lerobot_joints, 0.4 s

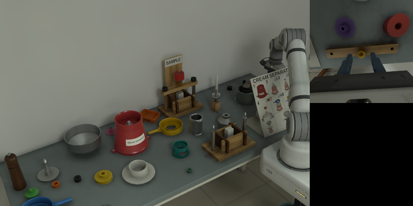R joints 129 52 70 0 59 -127, -366 -520 58, 0 1 -100, -4 -100 -1, 45. Torso joints 420. Base. Camera 1116 695 1065, -43 -74 -52, -84 53 -6
{"j1.pos": 129.3, "j2.pos": 52.3, "j3.pos": 69.6, "j4.pos": -0.1, "j5.pos": 58.5, "j6.pos": -126.6, "grip.pos": 41, "t1.pos": 419.7, "forward.pos": 0.0, "left.pos": 0.0, "turn_left.pos": 0.0}

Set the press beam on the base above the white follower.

{"j1.pos": 129.2, "j2.pos": 53.5, "j3.pos": 71.1, "j4.pos": 0.2, "j5.pos": 55.4, "j6.pos": -127.2, "grip.pos": 41, "t1.pos": 419.7, "forward.pos": 0.1, "left.pos": 0.0, "turn_left.pos": 0.0}
